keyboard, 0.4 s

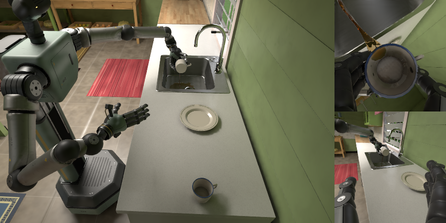R -153 567 640, 46 7 88, 88 -18 -45, 126, tips 0 -75 145, 23 74 147, 0 74 147, -23 74 147. L 96 696 1236, 32 39 -86, 77 -64 0, 73, tips 0 47 145, 23 -39 147, 0 -44 147, -23 -39 147. Camera 815, 0 67 74, 100 0 0

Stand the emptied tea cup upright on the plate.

L> f1 w10 k11 q4 j1 x15
